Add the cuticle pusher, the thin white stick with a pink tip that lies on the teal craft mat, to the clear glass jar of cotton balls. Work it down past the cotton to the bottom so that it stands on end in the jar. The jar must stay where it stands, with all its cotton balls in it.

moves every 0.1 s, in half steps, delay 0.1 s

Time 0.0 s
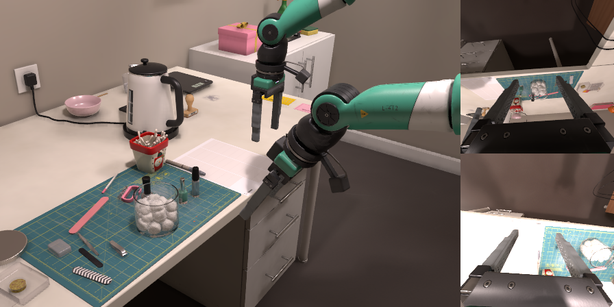C528 R525622497500600500443500418080e566518485 L516621420461588527443500418080e586542371

hold
B500500497
B500501490
B500502480
B500504468
B500505458
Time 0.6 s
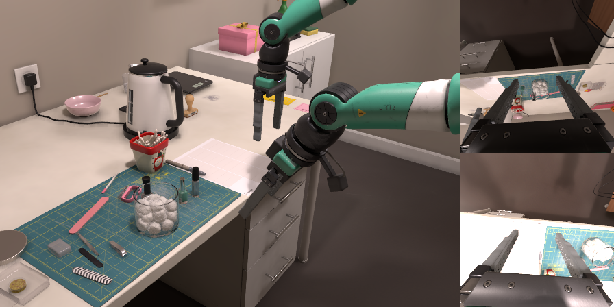C528 R527622499500600500440500420080e569518485 L515621422462588529440500420080e582542371

B500506448
B499506440
B499507431
B500508425
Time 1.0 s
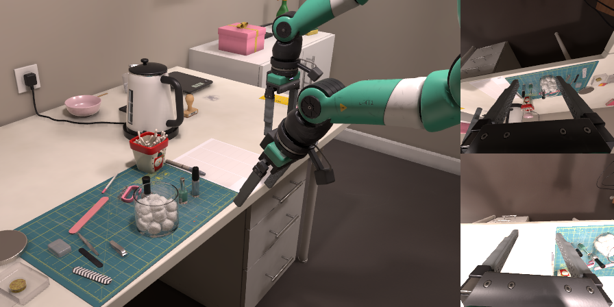C528 R537622507500600500429500430080e577518486 L514621432466588534429500430080e573542372

B500509420
B500509416
B500510413
B500510412
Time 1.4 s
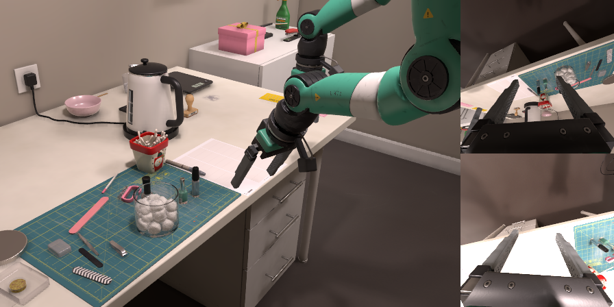C528 R552622513500600500417500445080e586518486 L515622445473588540417500445080e562542374

B500510412
B500509414
B500509416
B500508421
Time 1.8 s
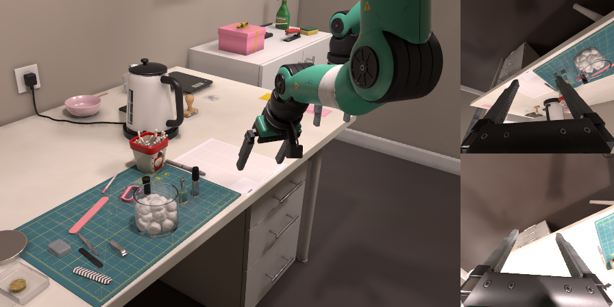C528 R572622518500600500406500466080e599518483 L520622460484588545406500466080e548542380

B500508427
B500507434
B499507442
B499505451
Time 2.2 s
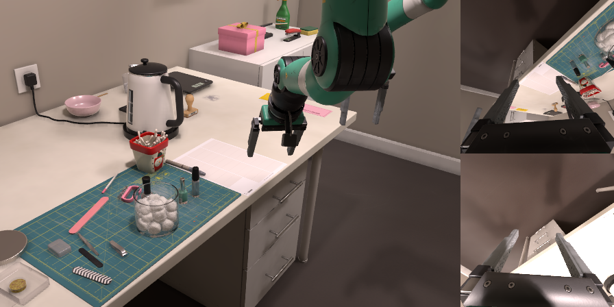C528 R591622518500600500401500489080e610518478 L527622474494588548401500489080e536542390

B500504461
B500503471
B500502481
hold
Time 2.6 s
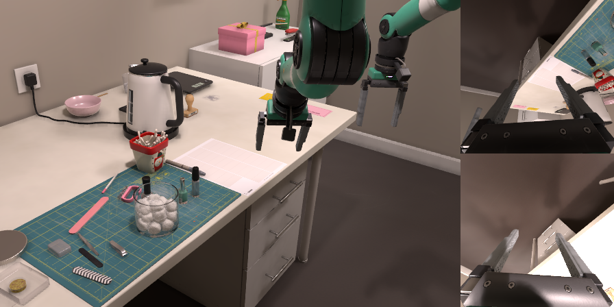C528 R599622516500600500400500498080e613518475 L531621479499588548400500498080e533542393

hold
hold
hold
L498500502
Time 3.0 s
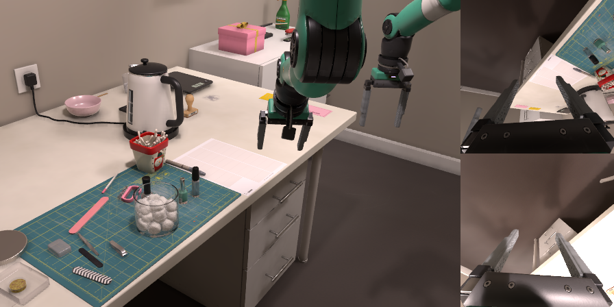C528 R601622516500600500400500500080e614518475 L532621479500588548400500500080e532542394

L487496511504496504500
L473492524511494509493
L452484539521488515500
L437478554529486520488
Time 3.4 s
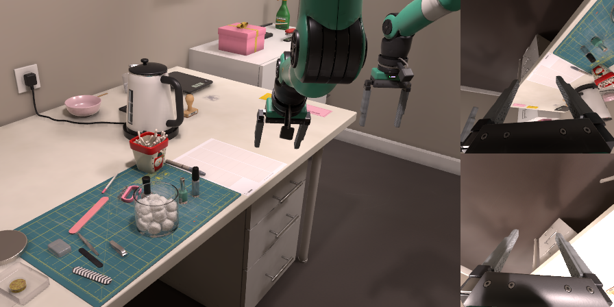C528 R601622516500600500400500500080e614518475 L528620482495585552400496497073e533542395

L422470565536482524500
L412462572540482527494
L406454572542484529500
L404448570542486529494
